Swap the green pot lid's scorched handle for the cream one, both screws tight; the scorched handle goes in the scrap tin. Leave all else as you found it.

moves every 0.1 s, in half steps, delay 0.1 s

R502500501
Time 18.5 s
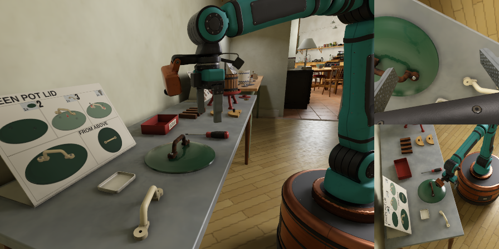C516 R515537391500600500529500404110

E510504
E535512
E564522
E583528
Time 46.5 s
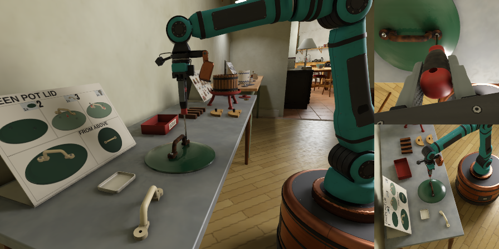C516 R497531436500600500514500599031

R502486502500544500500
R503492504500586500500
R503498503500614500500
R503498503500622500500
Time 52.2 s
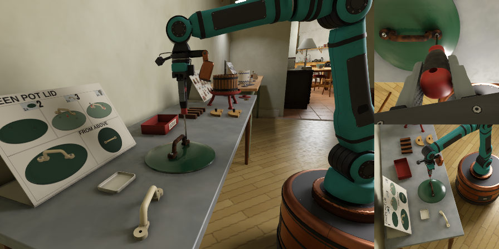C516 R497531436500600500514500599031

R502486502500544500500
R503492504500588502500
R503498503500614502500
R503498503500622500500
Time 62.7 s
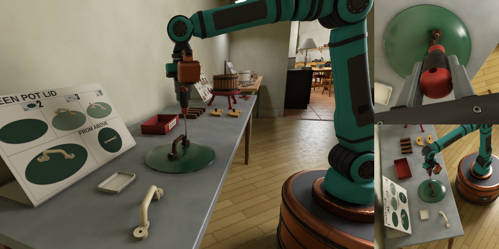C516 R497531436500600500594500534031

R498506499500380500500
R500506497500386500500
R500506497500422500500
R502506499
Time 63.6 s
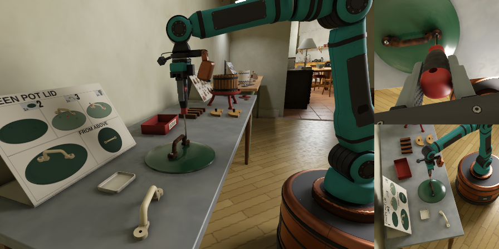C516 R497531436500600499529500596031

R502470499502504499500
R500442494500524500500
R496428489501552502500
R495446481500582500500
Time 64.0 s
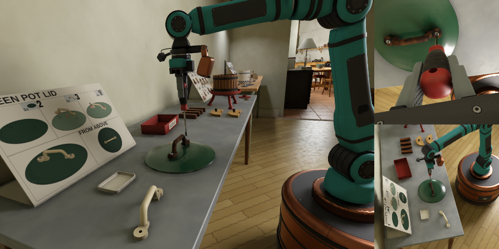C516 R497526435500600500534500594031

R492476475500602500500
R491498472500612500500
R493502473501614501500
R495500472499614502500
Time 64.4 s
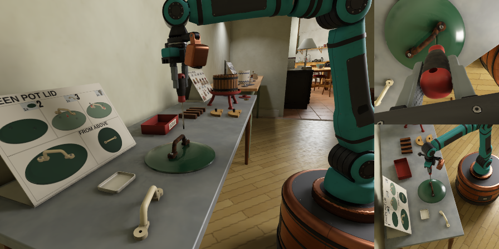C516 R495519431501600500582499557031

R495500472499614502500
R495500470500616502500
R493500470500616500500
R493500469500616500500
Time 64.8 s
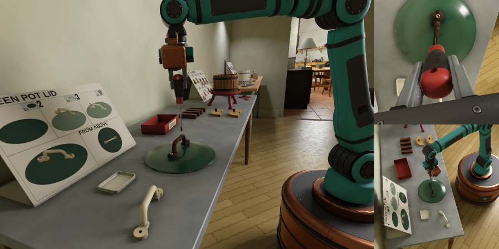C516 R494519426500600500599500485031

R493502469500614500500
R493502469501614502500
R493502468501614502500
R492500468502616501500
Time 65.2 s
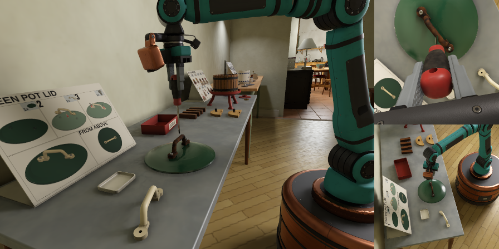C516 R492520419500600500554500416031

R492500467500616500500
R491500466499614502500
R491502467500614502500
R491502469500614500500
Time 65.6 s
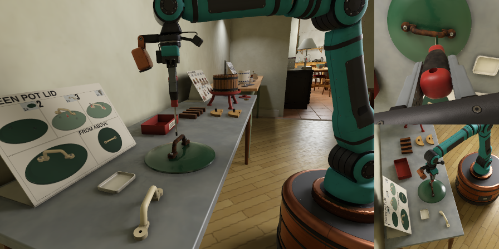C516 R490520414500600500490500400031

R489502470500616500500
R488500468500616500500
R487500467500614500500
R488500468500614500500
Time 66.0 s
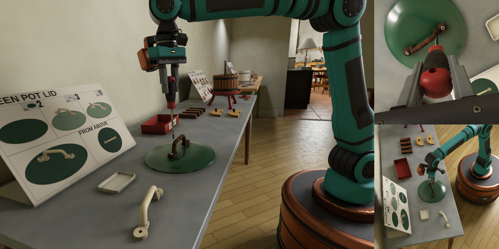C516 R488520408500600500424500435031

R489500471500610500500
R491500476500588500500
R494502485500560500500
R498502494500532500500
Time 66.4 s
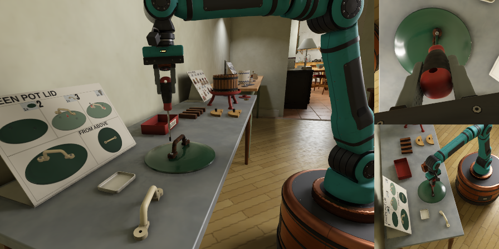C516 R485520402500600500400500499031

hold
hold
hold
R503512506
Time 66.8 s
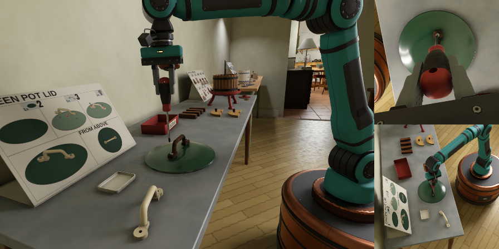C516 R485520401500600500401500513031

R506528511
R506546515
R506556515
R503548510
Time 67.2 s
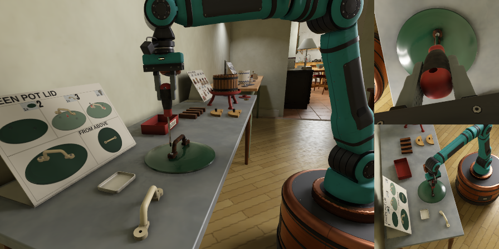C516 R485527404500600500401500513031

R502534504
R502518502500502500500
R502512500
hold
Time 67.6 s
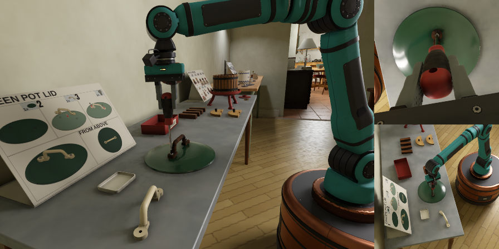C516 R485532404500600500401500513032

hold
hold
R502508502500454498500
R504508501500410498500
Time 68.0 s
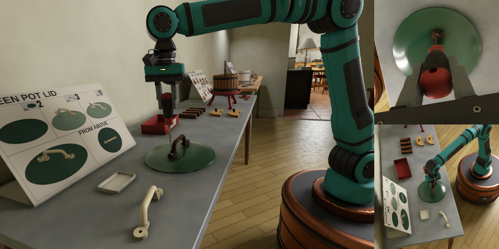C516 R485532404500600500401500512031

R504508502500380500500
R504508501500376500500
R504506501500376500500
R503506502500376500500
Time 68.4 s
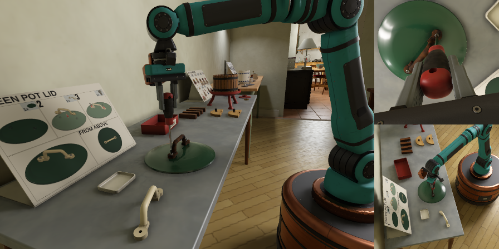C516 R486532404500600500426500433031

R503508503500376500500
R502508503500376500500
R502504504500378500500
R501504504500378500500
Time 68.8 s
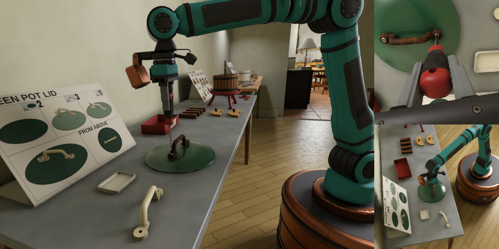C516 R486532405500600500487500401032

R500504504500376500500
R499504504500376500500
R499504502500376500500
R499504502500376500500
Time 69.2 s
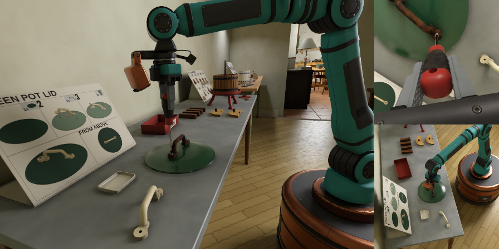C516 R486532405500600500570500429031

R499504501500376500500
R498506501500378500500
R498504501500378500500
R500504500500376500500
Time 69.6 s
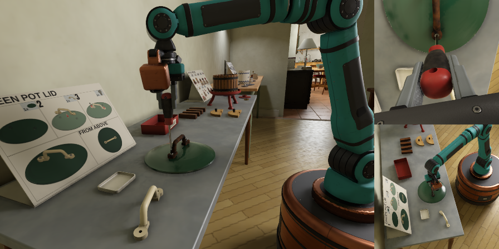C516 R485532405500600500600500492031

R500504500500376500500
R500504498500376500500
R499504497500376500500
R500504497500376500500
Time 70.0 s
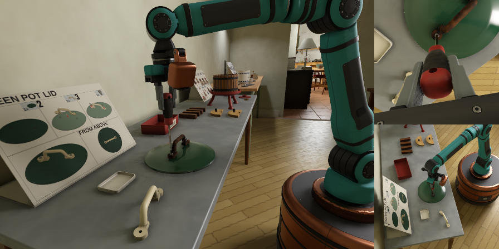C516 R485532405500600500567500574031

R500504497500378500500
R501504497500384500500
R501506497500422500500
R502506500500464500500
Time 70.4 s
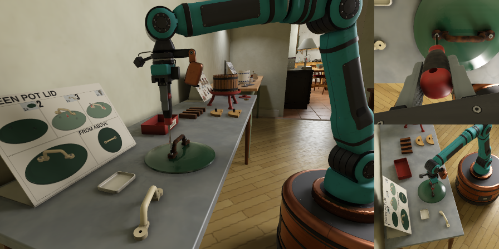C516 R485532405500600500507500600031

hold
hold
hold
R502494500
R502486500500508500500
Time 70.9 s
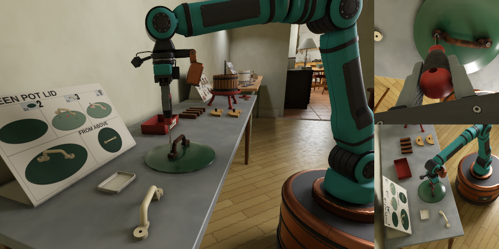C516 R485532405500600500499500600031

R502484500500544500500
R502490502500586500500
R502498502500614500500
R503500503500622500500
